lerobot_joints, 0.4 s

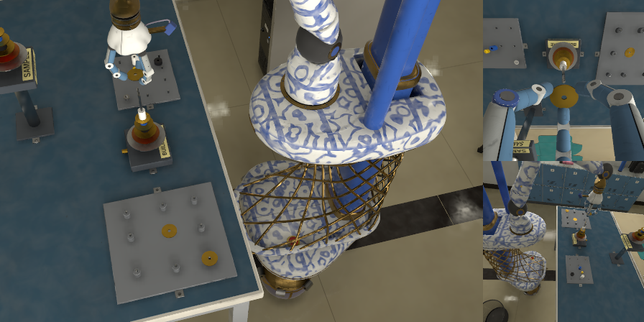R joints -29 18 -34 91 11 73 -68, 510 15 1094, 1 1 -100, 48 87 1, 34, tips 0 -24 147, 22 13 146, -22 12 147. Torso joints 532. Base. Camera 525 939 2028, -17 -55 -82, -97 25 3
{"j1.pos": -28.6, "j2.pos": 18.5, "j3.pos": -34.1, "j4.pos": 91.1, "j5.pos": 11.1, "j6.pos": 73.3, "j7.pos": -68.3, "grip.pos": 24, "thumb_x.pos": 0.0, "thumb_y.pos": -24.4, "thumb_z.pos": 146.5, "index_x.pos": 22.5, "index_y.pos": 13.1, "index_z.pos": 146.5, "middle_x.pos": -21.9, "middle_y.pos": 12.4, "middle_z.pos": 146.6, "t1.pos": 532.2, "forward.pos": 0.0, "left.pos": 0.0, "turn_left.pos": 0.0}

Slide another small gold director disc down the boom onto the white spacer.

{"j1.pos": -28.6, "j2.pos": 18.8, "j3.pos": -34.0, "j4.pos": 92.1, "j5.pos": 11.2, "j6.pos": 72.0, "j7.pos": -68.3, "grip.pos": 14, "thumb_x.pos": 0.0, "thumb_y.pos": -21.5, "thumb_z.pos": 145.6, "index_x.pos": 18.5, "index_y.pos": 10.1, "index_z.pos": 144.5, "middle_x.pos": -16.9, "middle_y.pos": 11.4, "middle_z.pos": 144.6, "t1.pos": 532.1, "forward.pos": -0.1, "left.pos": 0.0, "turn_left.pos": 0.0}
